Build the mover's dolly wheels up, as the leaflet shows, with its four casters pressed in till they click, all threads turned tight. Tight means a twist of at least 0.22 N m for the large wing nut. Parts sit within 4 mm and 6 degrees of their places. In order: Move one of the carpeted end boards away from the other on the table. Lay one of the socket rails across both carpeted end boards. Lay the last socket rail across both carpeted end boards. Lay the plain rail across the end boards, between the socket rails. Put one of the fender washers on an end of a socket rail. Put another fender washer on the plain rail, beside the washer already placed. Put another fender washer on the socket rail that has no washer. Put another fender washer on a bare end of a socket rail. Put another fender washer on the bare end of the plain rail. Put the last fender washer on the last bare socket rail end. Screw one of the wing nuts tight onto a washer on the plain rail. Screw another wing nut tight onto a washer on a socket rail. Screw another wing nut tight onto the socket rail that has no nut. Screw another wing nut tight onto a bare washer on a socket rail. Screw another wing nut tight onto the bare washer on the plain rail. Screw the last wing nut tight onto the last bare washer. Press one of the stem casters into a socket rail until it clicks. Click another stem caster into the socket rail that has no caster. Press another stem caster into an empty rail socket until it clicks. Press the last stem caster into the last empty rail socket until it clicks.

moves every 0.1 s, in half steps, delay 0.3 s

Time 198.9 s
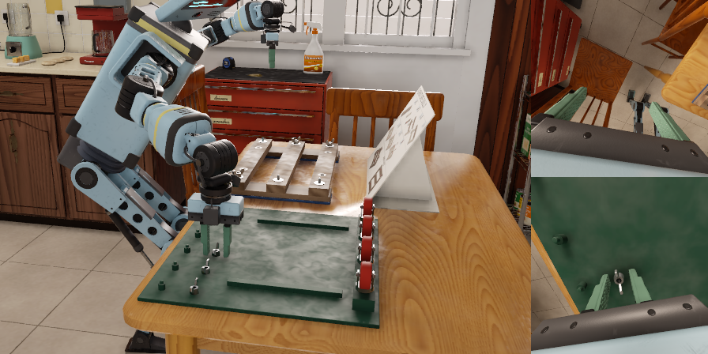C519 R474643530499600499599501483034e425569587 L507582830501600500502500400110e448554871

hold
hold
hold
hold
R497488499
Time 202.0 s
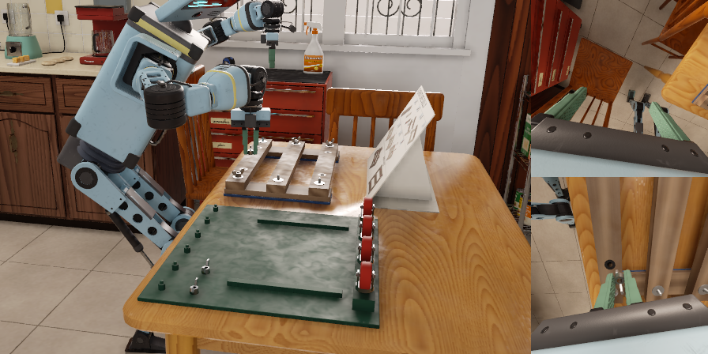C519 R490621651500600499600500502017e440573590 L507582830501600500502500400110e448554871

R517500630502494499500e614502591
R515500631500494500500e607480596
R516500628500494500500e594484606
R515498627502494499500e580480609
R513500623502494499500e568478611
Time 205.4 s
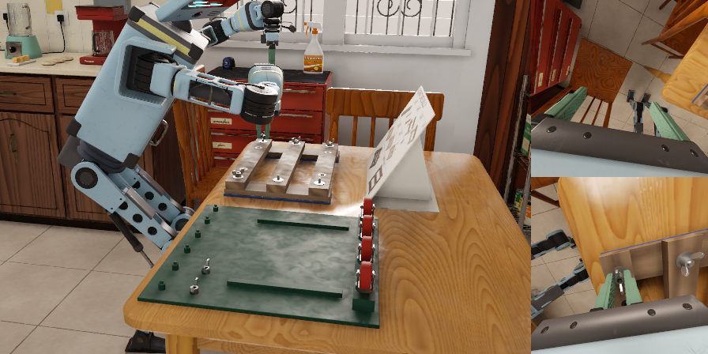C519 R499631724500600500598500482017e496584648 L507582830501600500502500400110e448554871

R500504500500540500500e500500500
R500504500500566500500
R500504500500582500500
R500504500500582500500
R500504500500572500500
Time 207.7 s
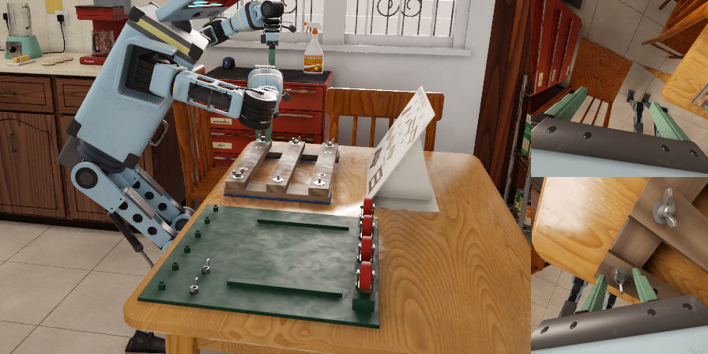C519 R499632724500600500557500418046e495587648 L507582830501600500502500400110e448554871

R531498478500478500500
R518500467500478500500
R501500461500478500500
R484500459500478500500
R469500469500478500500
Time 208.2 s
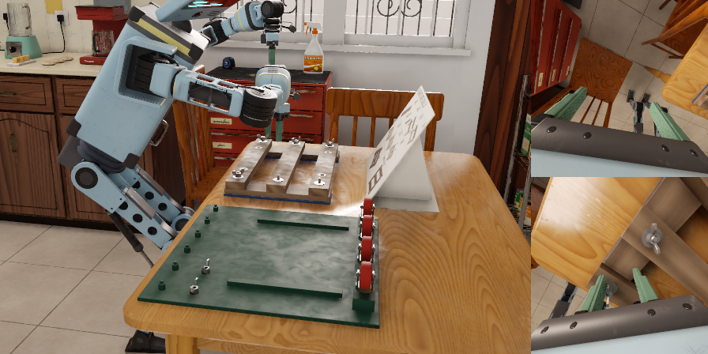C519 R508631722500600500565500424046e495586647 L507582830501600500502500400110e448554871

R461500483500478500500
R461502503500476500500
R466502521498476501500
R480502538498478501500
R495500549500478500500e518492545
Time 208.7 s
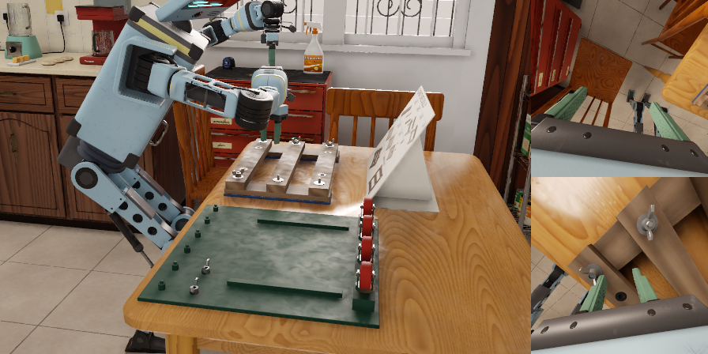C519 R504631714500600500579500439045e492586638 L507582830501600500502500400110e448554871

R510500552500478500500
R526500547500478500500
R537500534501478502500
R544500517500478500500
R539500497502478499500
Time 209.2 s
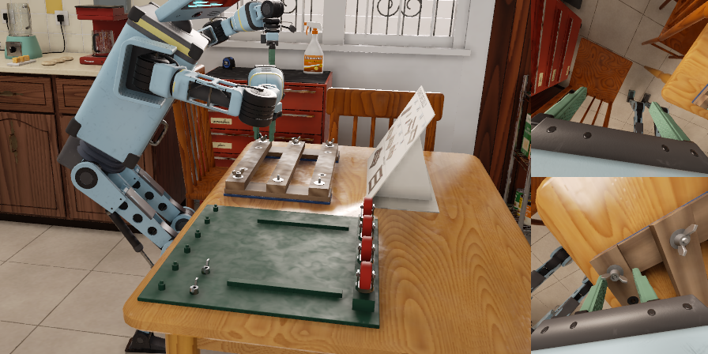C519 R500631723500600499590500457046e495585647 L507582830501600500502500400110e448554871

R531500478502478499500
R519500464502478499500
R505500456499478498500
R489500458499478498500
R475500466500478500500
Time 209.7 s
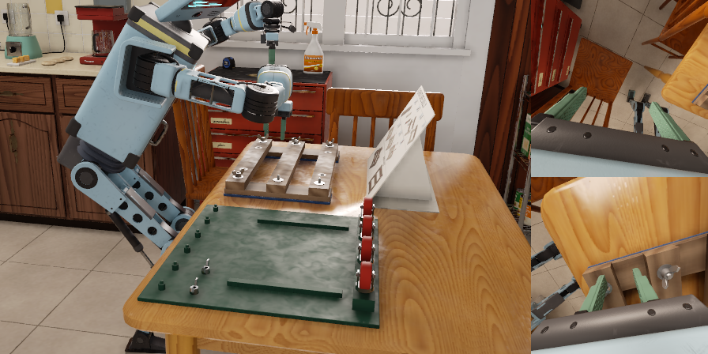C519 R509632726499600500597501477046e496583651 L507582830501600500502500400110e448554871

R465502485500476500500
R462502505500476500500
R463502525498478501500
R470500541498478501500
R483500553500476500500e516494550
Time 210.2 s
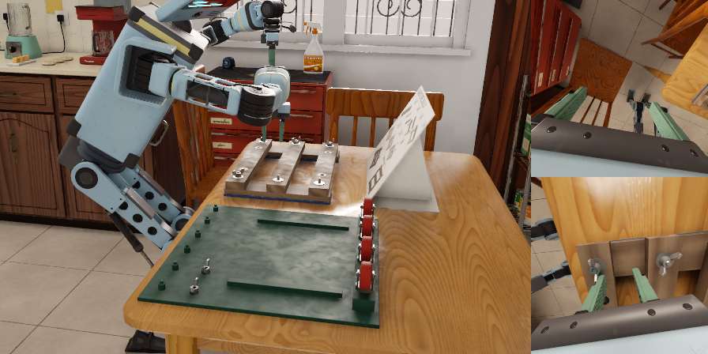C519 R506632718500600500600500498045e494583642 L507582830501600500502500400110e448554871

R499500556500478500500
R516500546500478500500
R530500534501478502500
R536500512501478502500
R538500495502478499500
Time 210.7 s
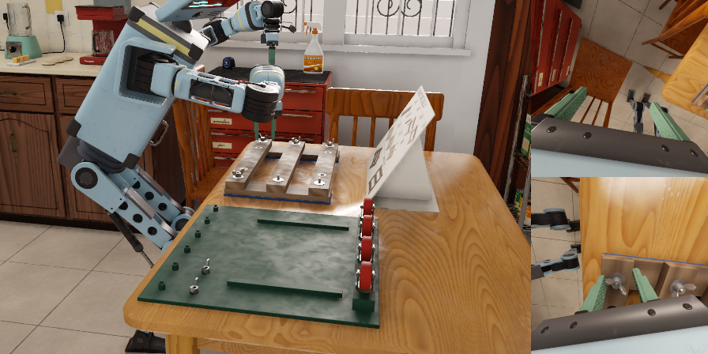C519 R500632728500600499598500519046e497583652 L507582830501600500502500400110e448554871

R533500477501478497500
R524500464502478499500
R508500457500478500500
R491500459500478500500
R474500473500478500500
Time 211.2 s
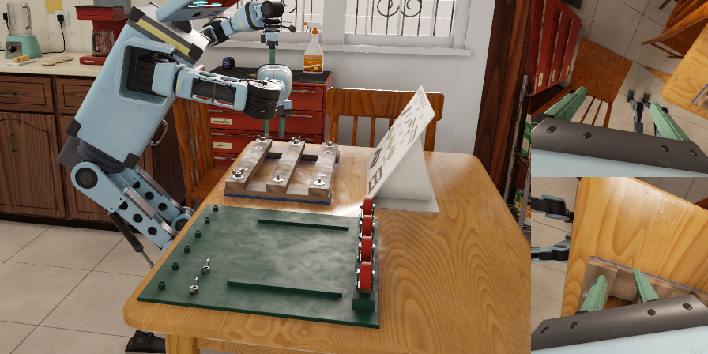C519 R509632730500600500592500539046e498582654 L507582830501600500502500400110e448554871

R463500486498478501500
R455502504498476501500
R453502523500476500500e506496519
R462502539500478500500
R474500548500478500500
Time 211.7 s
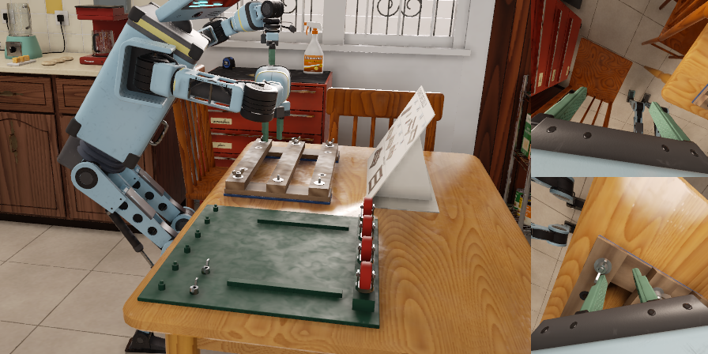C519 R506632722500600500582500557045e496582646 L507582830501600500502500400110e448554871

R492500548500478500500
R510500540500478500500
R512500526500486500500
R507500512
hold
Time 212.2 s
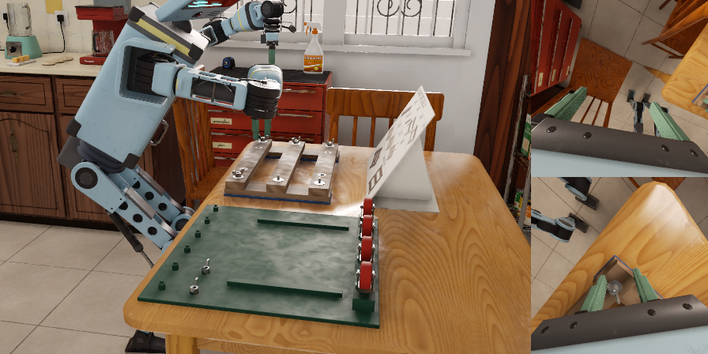C519 R498632731500600500568500573046e498581655 L507582830501600500502500400110e448554871

hold
R519500501500490500500
R535500501500480500500
R542500489500478500500
R535500476500478500500
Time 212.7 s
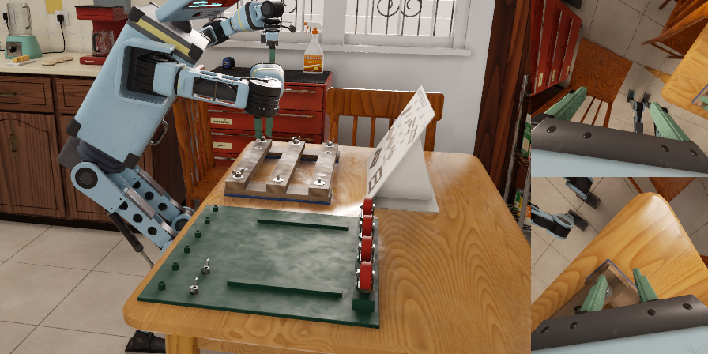C519 R499632735500600500564500577046e498581658 L507582830501600500502500400110e448554871

R524500464500476500500
R507500459500476500500
R485500465500478500500
R469500473500478500500
R454502487500478500500
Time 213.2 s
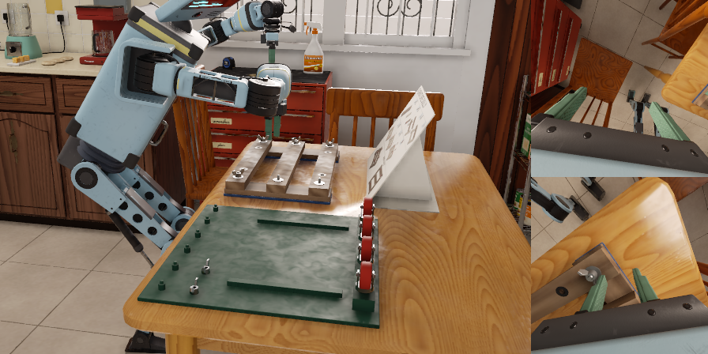C519 R508632731500600499547501588045e498580655 L507582830501600500502500400110e448554871

R446502502500478500500
R449502519500476500500e505496518
R459502525498478501500
R492500502498488501500
R522500474
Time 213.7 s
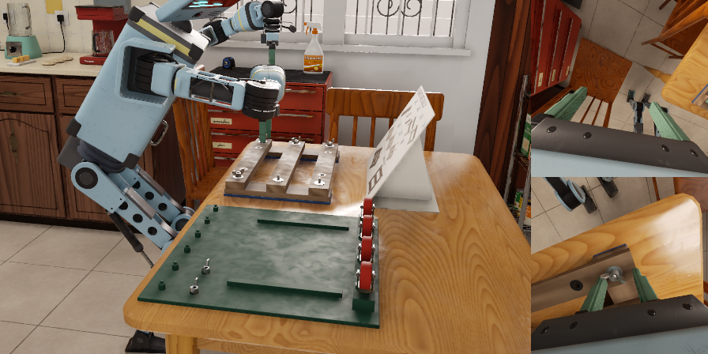C519 R499632726500600500528500596046e497581649 L507582830501600500502500400110e448554871

R527500469
R515500485
hold
R503500501
hold
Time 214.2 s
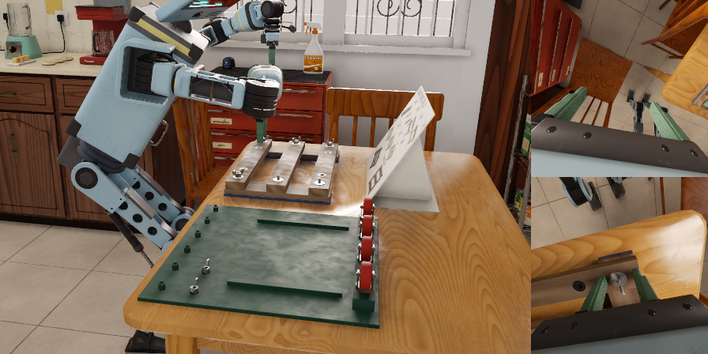C519 R498633724500600500518501598046e496580648 L507582830501600500502500400110e448555871

hold
R500500500500500500462
hold
hold
hold
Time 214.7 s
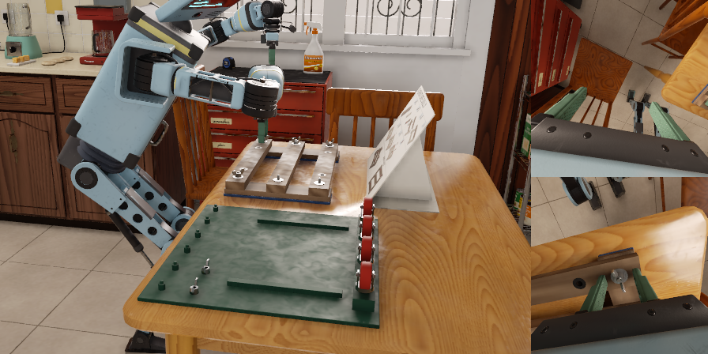C519 R499633724500600499518501598045e496580647 L507582830501600500502500400110e448555871

hold
hold
R501500502502504499500
R501500502502534499500
R501500502500568500500
R499500503500594500500
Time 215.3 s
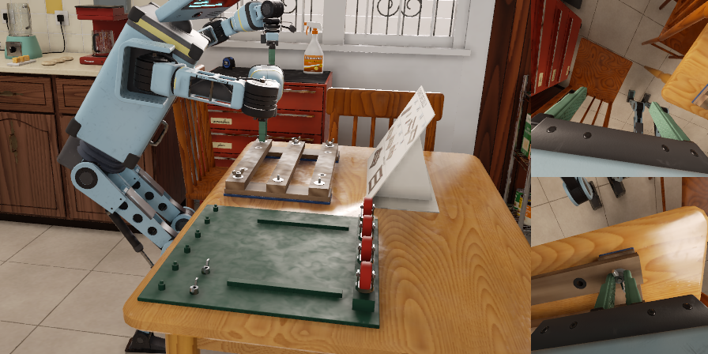C519 R499633724500600499519501598016e496579647 L507582830501600500502500400110e448555871

R499500503500606500500
R499500503502612499500e498510501
R499500503502614499500
R499500503500614500500
R499500503500612500500
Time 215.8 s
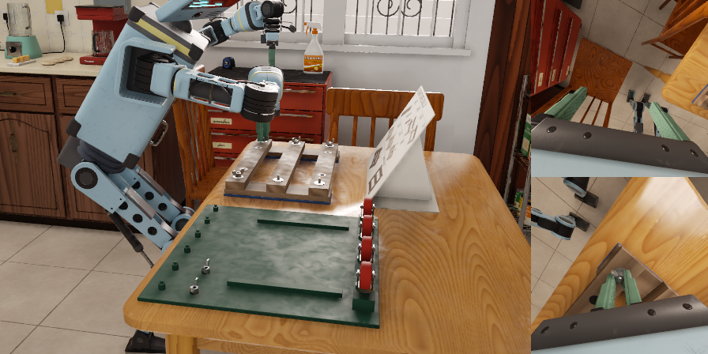C519 R499633724500600499580500561016e496582647 L507582830501600500502500400110e448555871

R499500503502614499500e496514502
R499500503502614499500
R501500502502606499500
R501500502502598499500
R501500502502588499500e498510501
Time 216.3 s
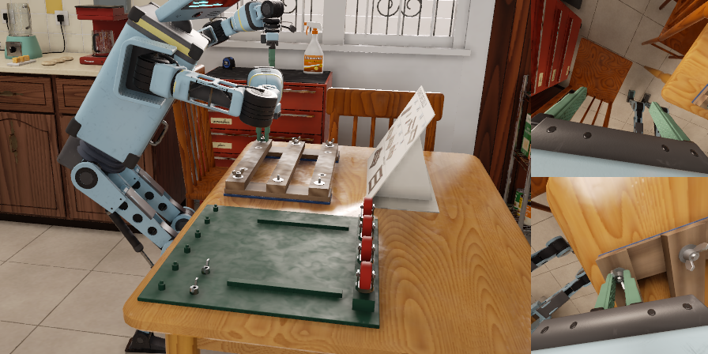C519 R499633724500600499592500462016e495586648 L507582830501600500502500400110e448554871

R501500502500580500500
R498500501501570502500e503486496
R498500501501560502500
R498500501500546500500e501492497
R500500500500492500500 L500500500
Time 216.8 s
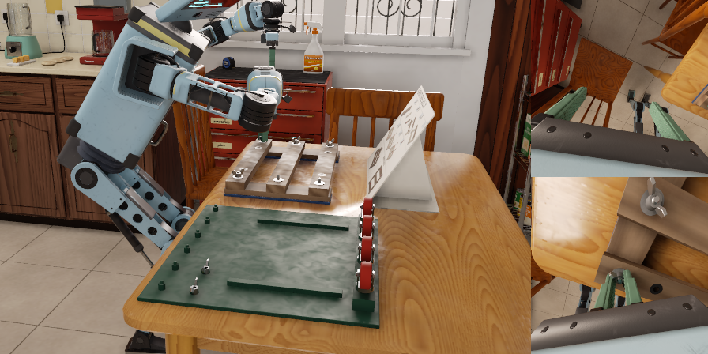C519 R499633724500600499535499407016e495589648 L507582830501600500502500400110e448555871

hold
hold
hold
hold
R500500500500500500518
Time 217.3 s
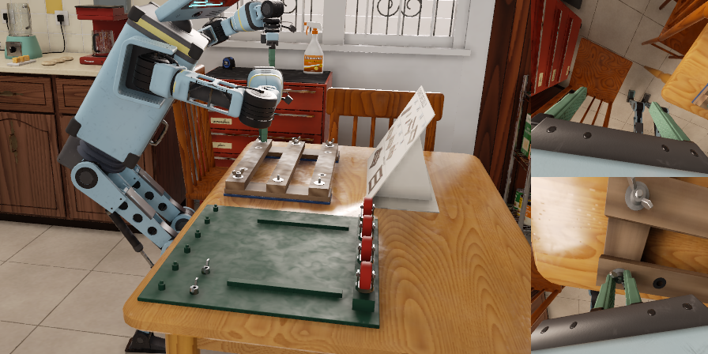C519 R499633724500600500524500403016e495586648 L507582830501600500502500400110e448554871

hold
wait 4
R500492500
R500482500
R498468501
R498458501e508468502
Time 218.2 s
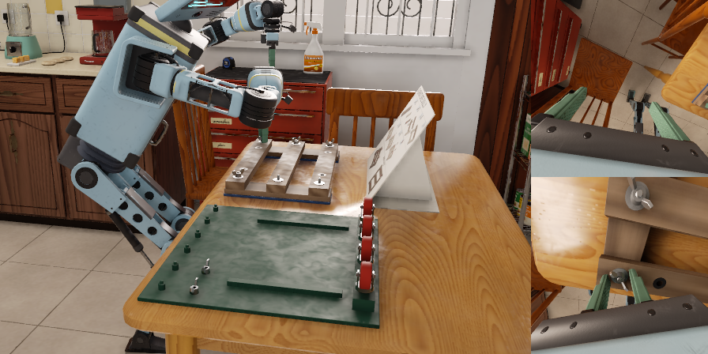C519 R499633724500600500524500403034e495586648 L507582830501600500502500400110e448554871

R500462500e508460498
R500476500e505468497
R500488500
L500500500
hold
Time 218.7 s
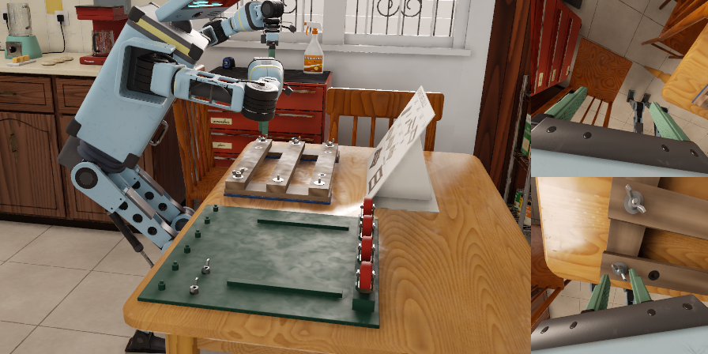C519 R499625724500600499524499403034e496580648 L507582830501600500502500400110e448554871

hold
B500499500
B500497501
R500500500 B500493503
B500488505
B500484506
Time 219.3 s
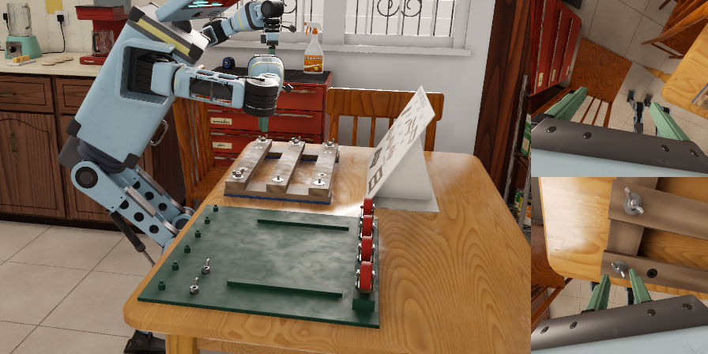C519 R499623724500600499524499403034e497578648 L507582830501600500502500400110e448554871

B500481507
B501478508
B501475509
B500472510
B500469512
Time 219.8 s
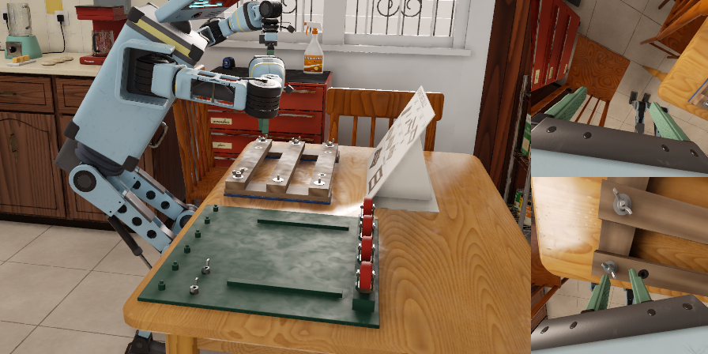C519 R499623718500600499526499404034e498578643 L505582824501600500504500400110e446554865

B501467513
B501465513
B501464513
B501462514
B500462514
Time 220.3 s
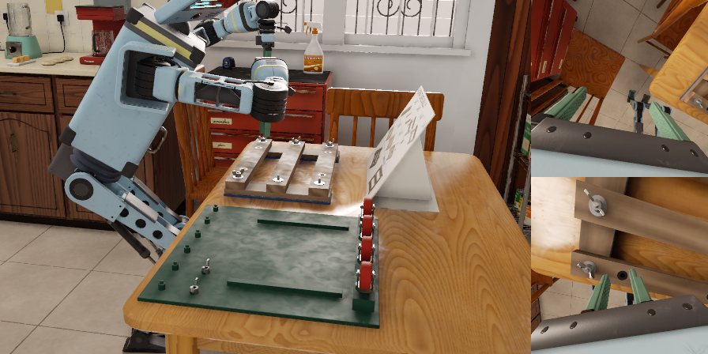C519 R500623706500600499530499405034e503578632 L502582812501600500509500400110e441554852

B500461515
B501461515
B501461515
B501463514
B501464513
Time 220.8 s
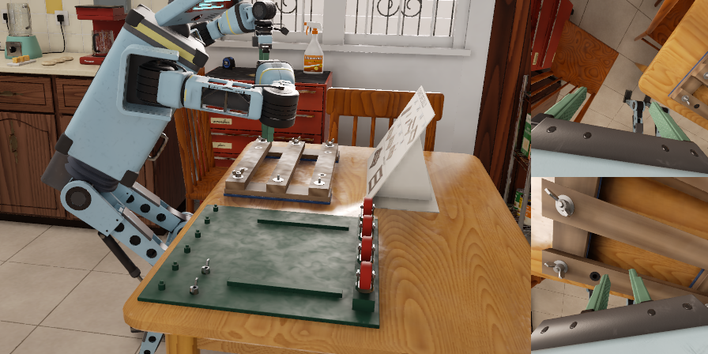C519 R503623691500600499535499406034e509578617 L499582797501600500514500401110e436554834

B501465513
B500467512
B500469512
B500472511
B501475510
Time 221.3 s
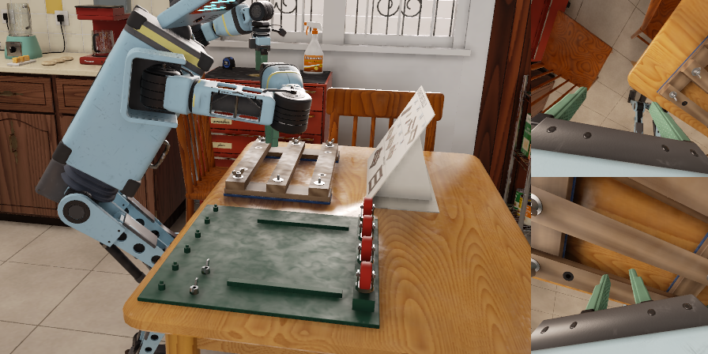C519 R506623677500600500540500408034e516578603 L497582783501600500519500402110e432554816

B501478508
B500481507
B500485505
B500489504
B500493503
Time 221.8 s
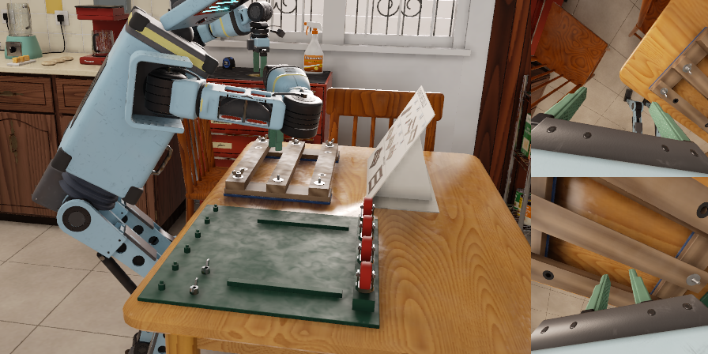C519 R509623667500600500544500410034e522578593 L495582773500600500523500403110e429554802

B500496502
hold
hold
R500494492
R500486479
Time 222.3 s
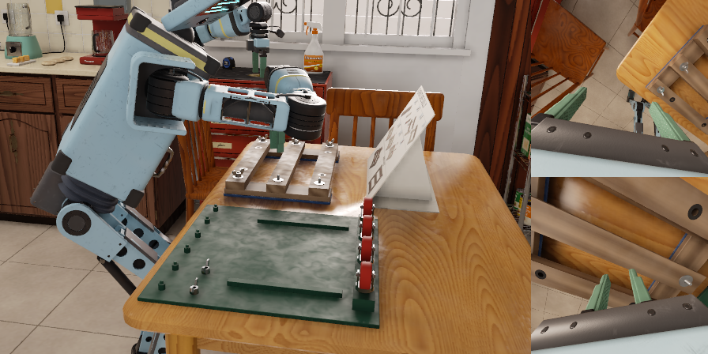C519 R509623664500600500545500410034e524578589 L495582769501600500524500403110e428554797

R505486453500494500500
R511490424500486500500
R514498398500482500500
R517500380500480500500
R519502372500480500500e451492367
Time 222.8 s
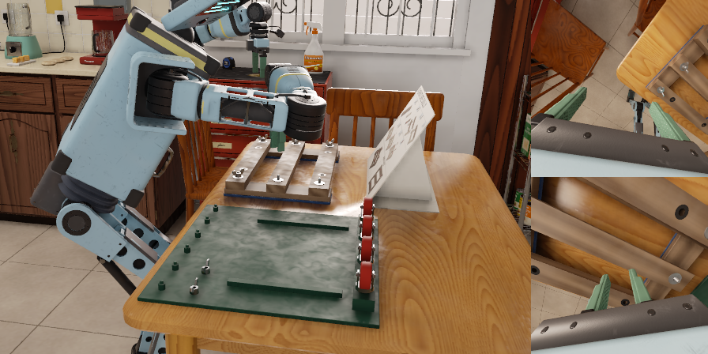C519 R510621657500600500547500412034e523577585 L495582770501600500524500403110e428554797

R518502370498480501500e438486366
R516502370498480501500e425484372
R514502369500478500500
R510502370500478500500
R505502369498480501500
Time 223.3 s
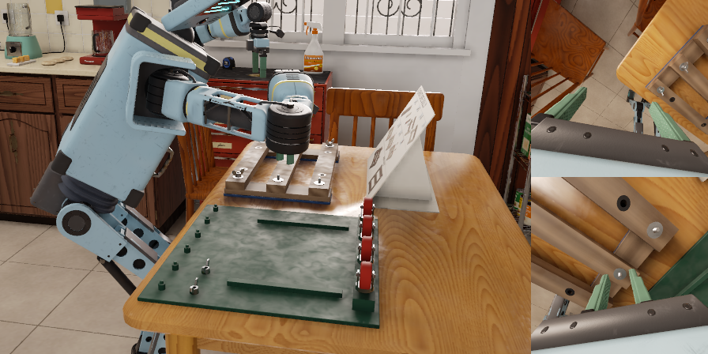C519 R514621624500600500563500422034e513576552 L495582769501600500524500403110e428554797

R497504370498480501500
R489502370498478501500
R479502371500478500500
R471502373500478500500
R462502376498478501500e363464465
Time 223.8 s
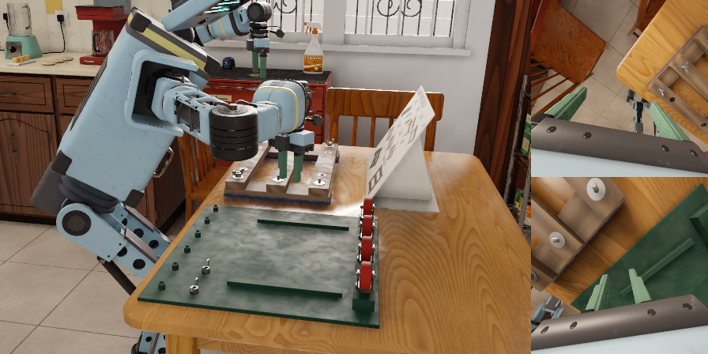C519 R515622589500600500577500436034e484571522 L495582769501600500524500403110e428555797

R454502378498478501500e363468480
R444502381500478500500e360470493
R436502388500478500500e362470505
R429502392499478498500e366472518
R421502394498478501500e377476528
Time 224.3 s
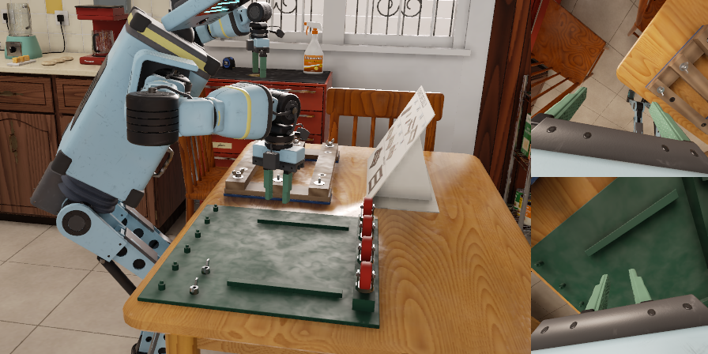C519 R506622556500600500588501453034e447562511 L495582769501600500524500403110e428554797

R416502398498478501500e385482536
R417504403500480500500e399486540
R420514411500480500500e414494540
R425526422498480501500e431504535
R444542443498486501500
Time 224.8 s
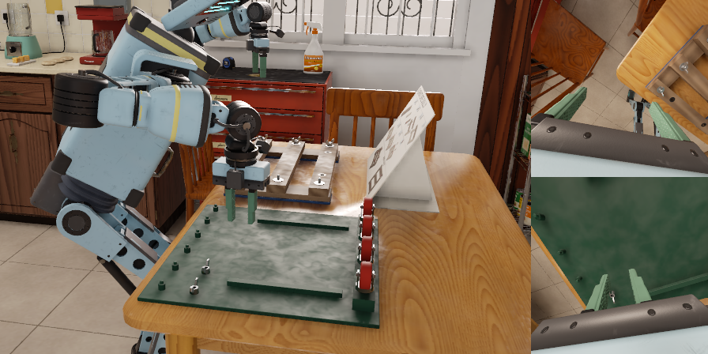C519 R485623527500600501596500471034e413555516 L495582769501600500524500403110e428554797

R467552464
R484546482
R494532493
R499516498
R500506500
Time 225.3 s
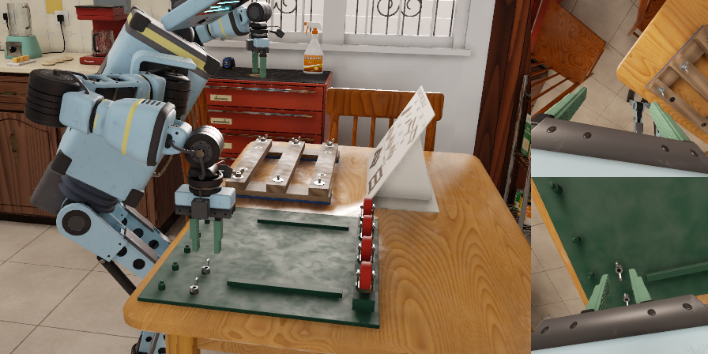C519 R470633512500600501598500482034e397556523 L495582769501600500524500403110e428554797

hold
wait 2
R502506499
R502516499
R500526500e505514496
R500530500e505516496
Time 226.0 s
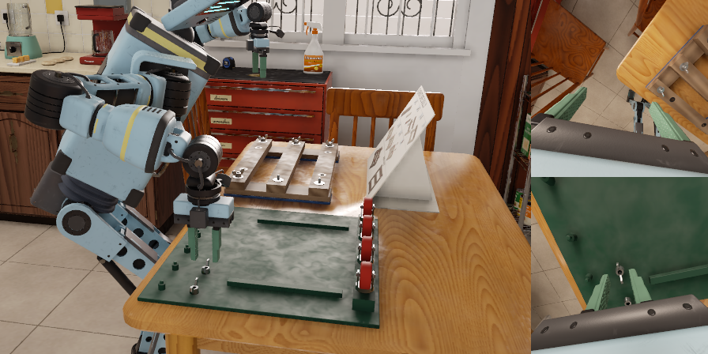C519 R470636511500600500598500482034e398556523 L495582769501600500524500403110e428554797

R502526499
R500518500
R500510500
hold
R500500500500500500474
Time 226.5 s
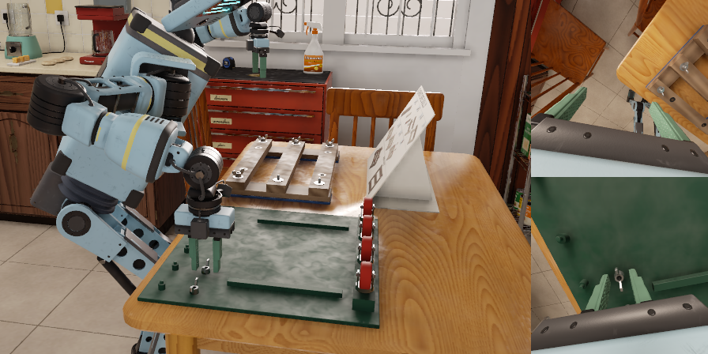C519 R470642511500600500598500482034e399559522 L495582769500600500524500403110e428555797

hold
hold
hold
hold
hold
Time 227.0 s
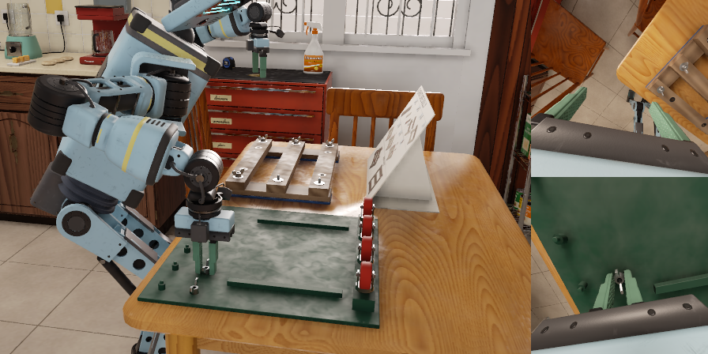C519 R470643511500600500598500482017e400559522 L495582769501600500524500403110e428555797

R500488500
R500472500
R501446502e490486507
R504426507e488480510
R514422521e497480505
R528430538500498500500e512484497
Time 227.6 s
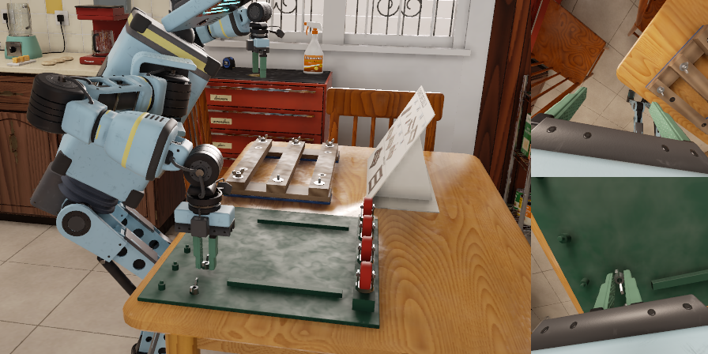C519 R470639511500600500598500482017e399558522 L495582769500600500524500403110e428555797

R548450559500494500500e534490482
R567474578501492502500e559498466
R580490589501490502500e590506457
R588498595500490500500e608514456
R589500599502492499500e620518461
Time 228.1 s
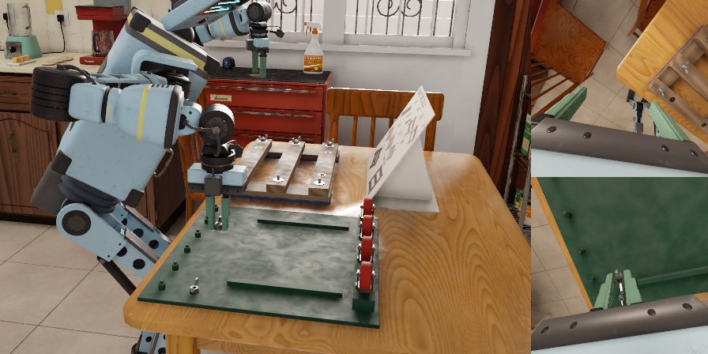C519 R478622521500600500599500485017e400553522 L495582769501600500524500403110e428554797

R586500600502492499500e626522469
R581502606502490499500e636526481
R576502609500490500500e641534492
R567500616500490500500
R556498619499490498500
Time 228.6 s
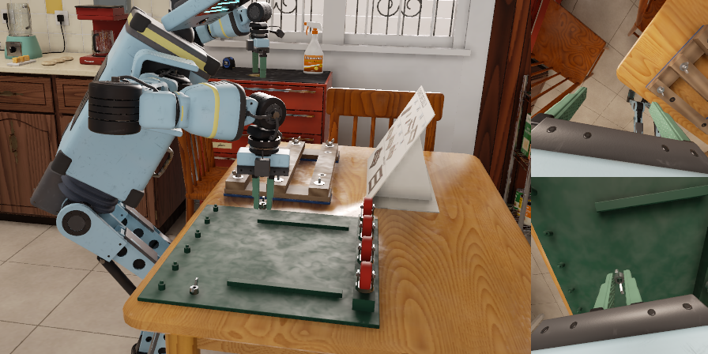C519 R501621547499600500600501493017e430557512 L495582769500600500524500403110e428554797

R538502624500490500500
R526502630502490499500
R512500632502492499500
R497500632500492500500e621528571
R486500631500490500500
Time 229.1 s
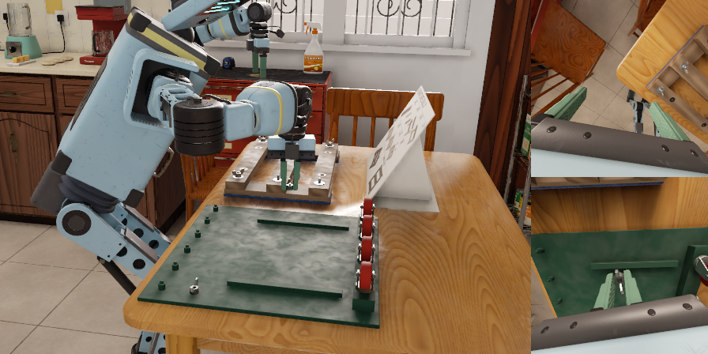C519 R516621579499600500600501502017e468567515 L495582769500600500524500403110e428554797

R478500625500492500500
R476500609502494499500
R476500590502494499500
R483500561
R490500538500498500500
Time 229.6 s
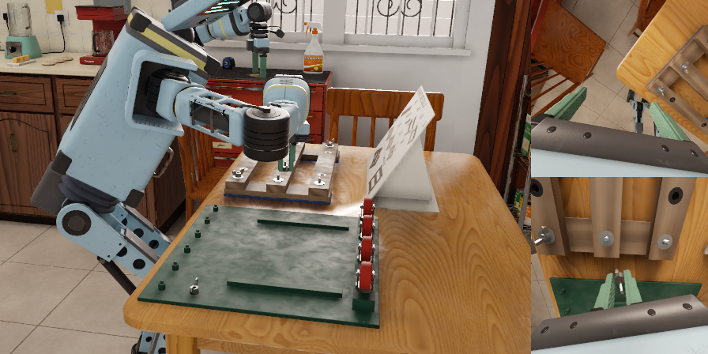C519 R513621613499600499600501510017e500575536 L495582769500600500524500403110e428554797

R497500518
hold
hold
hold
hold
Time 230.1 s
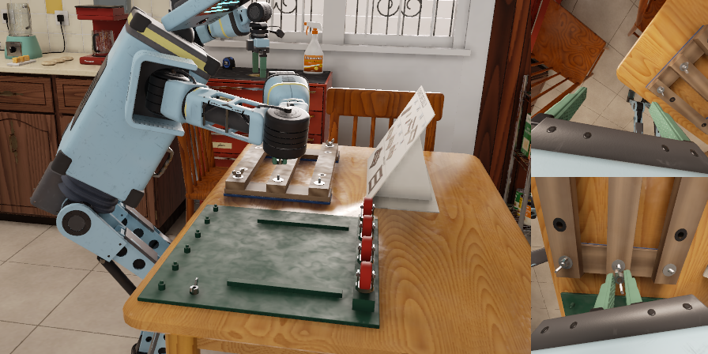C519 R510621626500600500599500512017e511578550 L495582769501600500524500403110e428554797

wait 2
R498510501
R498520501
R498532501
R498538499e494512495
R499528498500512500500
R500514500500526500500
